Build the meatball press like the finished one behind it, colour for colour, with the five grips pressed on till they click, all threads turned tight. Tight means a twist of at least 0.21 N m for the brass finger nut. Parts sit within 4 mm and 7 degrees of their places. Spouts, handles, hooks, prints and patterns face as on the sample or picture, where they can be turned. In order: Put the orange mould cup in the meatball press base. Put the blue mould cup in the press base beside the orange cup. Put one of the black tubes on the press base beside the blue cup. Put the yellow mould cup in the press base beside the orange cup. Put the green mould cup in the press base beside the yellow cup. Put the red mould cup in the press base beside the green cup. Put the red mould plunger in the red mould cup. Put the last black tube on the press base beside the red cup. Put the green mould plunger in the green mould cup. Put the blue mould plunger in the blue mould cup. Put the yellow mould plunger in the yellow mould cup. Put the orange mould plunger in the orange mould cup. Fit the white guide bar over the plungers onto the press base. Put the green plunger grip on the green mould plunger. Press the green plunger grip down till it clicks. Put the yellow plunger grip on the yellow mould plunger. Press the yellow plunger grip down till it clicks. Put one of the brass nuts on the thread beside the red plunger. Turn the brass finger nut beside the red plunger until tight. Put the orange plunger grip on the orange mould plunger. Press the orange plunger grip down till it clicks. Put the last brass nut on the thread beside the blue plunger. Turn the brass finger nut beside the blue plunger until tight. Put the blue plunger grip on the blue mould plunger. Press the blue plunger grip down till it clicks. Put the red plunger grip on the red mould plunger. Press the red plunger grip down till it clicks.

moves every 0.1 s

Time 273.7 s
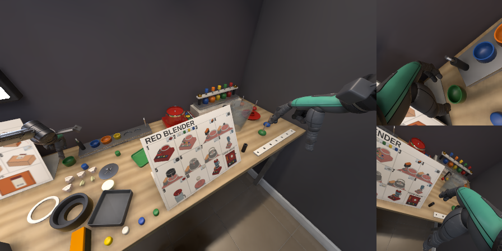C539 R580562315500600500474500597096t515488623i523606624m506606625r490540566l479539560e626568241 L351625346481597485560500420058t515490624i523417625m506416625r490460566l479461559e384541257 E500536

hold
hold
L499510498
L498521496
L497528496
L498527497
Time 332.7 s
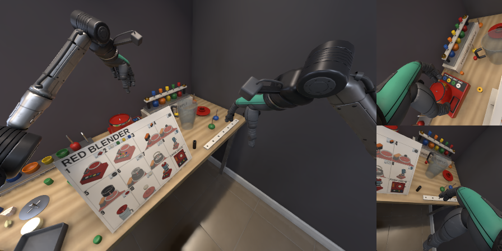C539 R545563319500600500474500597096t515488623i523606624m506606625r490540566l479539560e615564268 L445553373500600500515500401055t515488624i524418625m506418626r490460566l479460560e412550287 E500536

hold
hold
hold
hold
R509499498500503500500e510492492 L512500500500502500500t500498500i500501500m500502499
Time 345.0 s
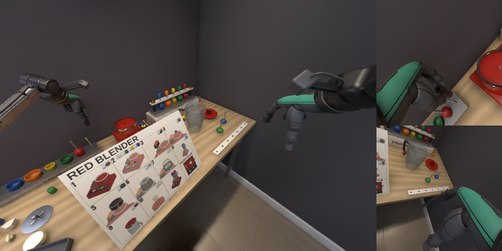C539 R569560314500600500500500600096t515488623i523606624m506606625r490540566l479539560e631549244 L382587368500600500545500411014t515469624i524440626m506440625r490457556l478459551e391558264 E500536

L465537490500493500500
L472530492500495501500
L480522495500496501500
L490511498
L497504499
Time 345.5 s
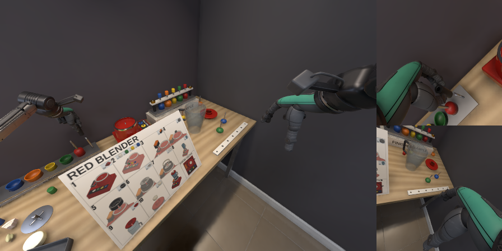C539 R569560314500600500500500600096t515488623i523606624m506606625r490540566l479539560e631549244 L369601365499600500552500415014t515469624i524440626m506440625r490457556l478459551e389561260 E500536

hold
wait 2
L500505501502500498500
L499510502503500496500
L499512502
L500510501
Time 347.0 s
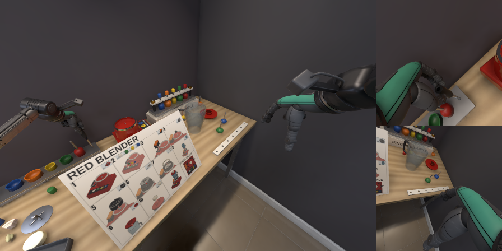C539 R569560314500600500500500600096t515488623i523606624m506606625r490540566l479539560e631549244 L369606366503600502552500415014t515469624i524440626m506440625r490457556l478459551e390563260 E500536

hold
hold
hold
L500501500
L501502500
L501504500
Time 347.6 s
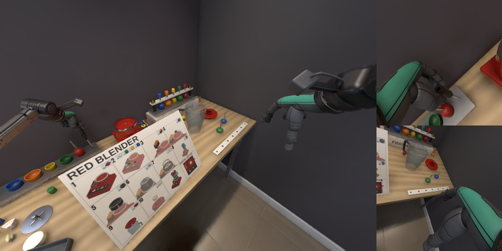C539 R569560314500600500500500600096t515488623i523606624m506606625r490540566l479539560e631549244 L369606366503600502552500415014t515469624i524440626m506440625r490457556l478459551e390563260 E500536

L500504500
L500505500
L500504500
hold
hold
L500500500
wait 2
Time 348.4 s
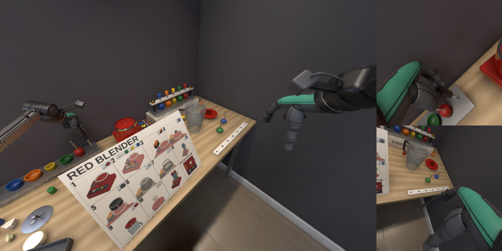C539 R569560314500600500500500600096t515488623i523606624m506606625r490540566l479539560e631549244 L369608366503600502552500415014t515469624i524440626m506440625r490457556l478459551e390564260 E500536

L500507500500500501500
L501514500
L501521500500500501500t501493499i500503499m499504499
L500524500
L500528500
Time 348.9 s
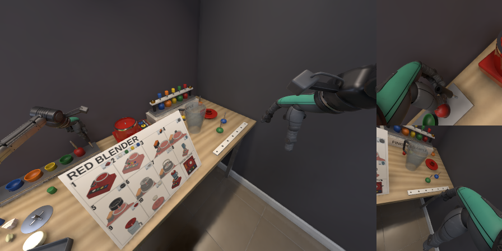C539 R569560314500600500500500600096t515488623i523606624m506606625r490540566l479539560e631549244 L369614366502600502552501415014t515469624i524440626m506440625r490457556l478459551e391566260 E500536

L500530500
L500528500
L500523500t500494498m500502499
L500514500t500498500i500501500m500501500
Lt500501500i500499500m500499500
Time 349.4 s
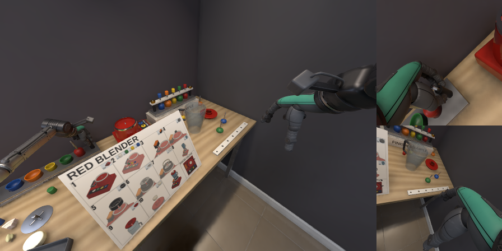C539 R569560314500600500500500600096t515488623i523606624m506606625r490540566l479539560e631549244 L369628366502600502552501415014t515469625i524440626m506440625r490457556l478459551e394570261 E500536

Lt500501500i500498500m500499500
Lt500502500i500497500m500498500
Lt500502500i500497500m500497500
Lt500505500i500493500m500494500r500501501l500501501
L500500500t500507500i500491500m500491500r500500503l500501504
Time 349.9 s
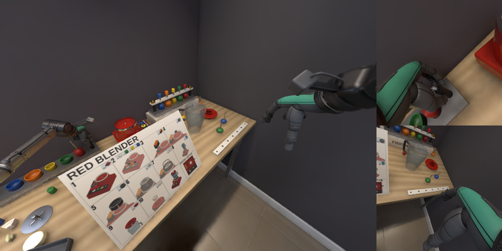C539 R569560314500600500500500600096t515488623i523606624m506606625r490540566l479539560e631549244 L369628366502600502552501415022t515473625i524436626m506436625r490457556l478459551e394570261 E500536

Lr500501504l500501503
Lr500503504l501501506
Lr500502505l501501504
Lr500501505l501501504
L500498500l500500502
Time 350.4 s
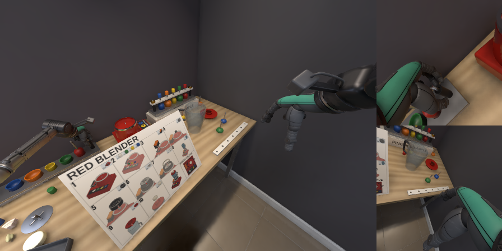C539 R569560314500600500500500600096t515488623i523606624m506606625r490540566l479539560e631549244 L369628366502600502552501415035t515478625i524429626m506429625r490460564l479461558e394570261 E500536

L500491500r500500502
L500482500
L499474500r500500501
L500471500
L499474499e494489499
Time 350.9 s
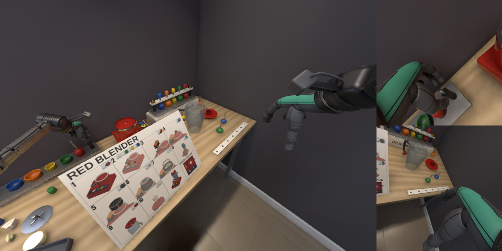C539 R569560314500600500500500600096t515488623i523606624m506606625r490540566l479539560e631549244 L369619366502600502552501415035t515479625i524429626m506429625r490460566l478461559e392567260 E500536

L502479500e495490499
L509481499500502500500
L519479499500505500500
L529471498499507500500
L537464498499509501500
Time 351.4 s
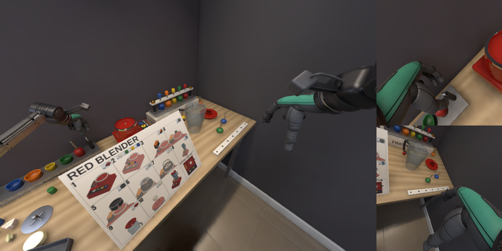C539 R569560314500600500500500600096t515488623i523606624m506606625r490540566l479539560e631549243 L376608366502600502547501412035t515479625i524429626m506429625r490460566l478461559e389564258 E500536

L541460498500511501500
L543459498500511500500
L542459498499511500500
L543459498499511500500
L543460497499511500500
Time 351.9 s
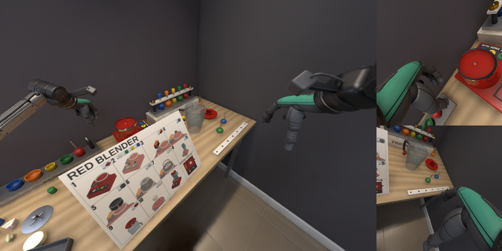C539 R569560314500600500500500600096t515488623i523606624m506606625r490540566l479539560e631549244 L397588365501600501530501405035t515479625i524429626m506429625r490460566l478461559e389560260 E500536

L543460497500511500500
L543460498500511500500
L542459498500511500500
L542459498499511500500
L543459498499511500500
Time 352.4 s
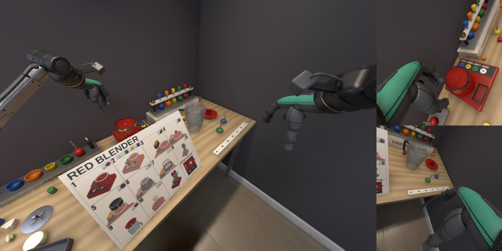C539 R569560314500600500500500600096t515488623i523606624m506606625r490540566l479539560e631549244 L416570364500600501514501401035t515479625i524429626m506429625r490460566l478461559e393557268 E500536

L543460498499511500500
L542460498500511500500e516484523
L541461497500510500500
L539463497500510500500
L532470498500508500500
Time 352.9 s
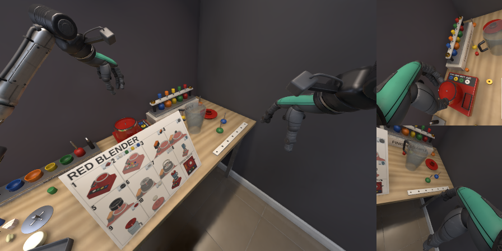C539 R569561314500600500500500600096t515488623i523606624m506606625r490540566l479539560e631549243 L438549363500600500494500400035t515479625i524429626m506429625r490460566l478461559e402550280 E500536

L523479499500506500500
L511489499
L503496499500501500500
hold
L500500500
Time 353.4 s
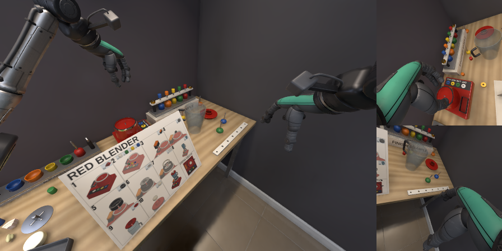C539 R569561314500600500500500600096t515488623i523606624m506606625r490540566l479539560e631549243 L444543362500600500489500401035t515479625i524429626m506429625r490460566l478461559e405547283 E500536

hold
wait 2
L500500500
hold
hold
B501498501
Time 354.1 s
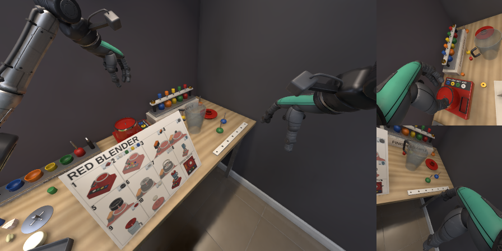C539 R569561314500600500500500600096t515488623i523606624m506606625r490540566l479539560e631549243 L445543362500600500489500401035t515479625i524429626m506429625r490460566l478461559e405547283 E500536

B505492504
B510482508
L503500502 B515471513
B519462516
B524454520
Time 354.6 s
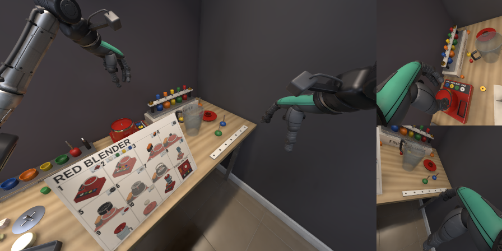C539 R569560314500600500500500600096t515488623i523606624m506606625r490540566l479539560e632549244 L445543363500600500489500401035t515479625i524429626m506429625r490460566l478461559e406547284 E500536

B528447523
B531442526
B533438527
B535436528
B535435529
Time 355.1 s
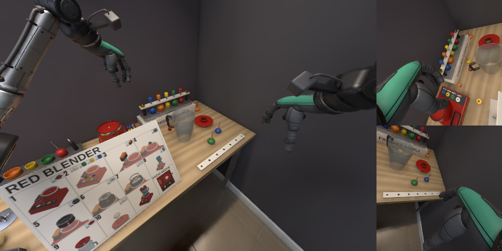C539 R569561314500600500500500600096t515488623i523606624m506606625r490540566l479539560e631549244 L445543363500600500489500401035t515479625i524429626m506429625r490460566l478461559e406547284 E500536

B534436529
B533438527
B531443525
B527449523
B523456520
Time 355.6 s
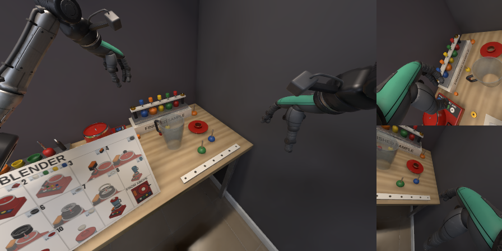C539 R568561314500600500500500600096t515488623i523606624m506606625r490540566l479539560e630549243 L445543363500600500489500401035t515479625i524429626m506429625r490460566l478461559e404547283 E500536

B519464516
B514473512
B508483507
hold
hold
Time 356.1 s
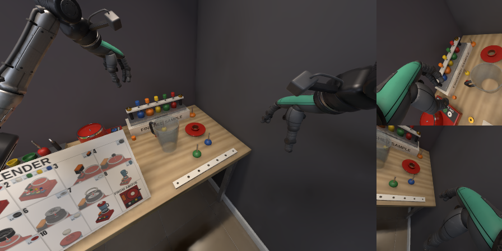C539 R568561314499600500500500600096t515488623i523606624m506606625r490540566l479539560e630549243 L445543362500600500489500401035t515479625i524429626m506429625r490460566l478461559e404547283 E500536

hold
hold
hold
hold
hold
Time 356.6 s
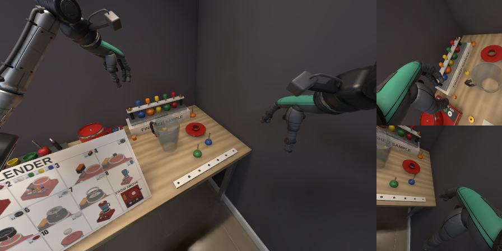C539 R569561314500600500500500600096t515488623i523606624m506606625r490540566l479539560e630549243 L445543363500600500489500401035t515479625i524429626m506429625r490460566l478461559e405547283 E500536

hold
hold
L511500499500503500500t500502500i499497500m501497501
L526500499500507500500t500508500i499492500m501491501
L543500498500511500500t500513500i500487500m500487500
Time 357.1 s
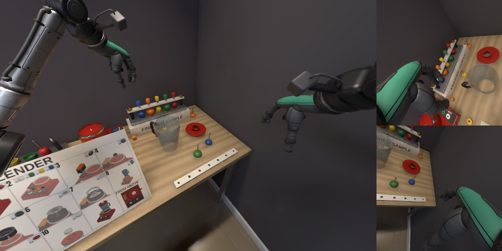C539 R569561314500600500500500600096t515488623i523606624m506606625r490540566l479539560e631549244 L449543362500600500484500401041t515481625i523425626m506425626r490460566l478461559e408547285 E500536

L553499497500513500500t500511500i500489500m500489500
L558499497500515500500
L559499497500516500500m500498500
L559500497500516500500
L559501496500515500500
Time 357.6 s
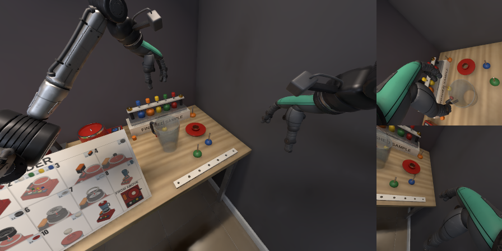C539 R569561314500600500500500600096t515488623i523606624m506606625r490540566l479539560e631549243 L480543361500600500458500409063t515492625i524414626m506414626r490460566l478461559e420547292 E500536

L556507497500514500500
L552516497500514500500
L539533498500510499500
L526547499501507499500e501524496
L516556500501504499500e496529493
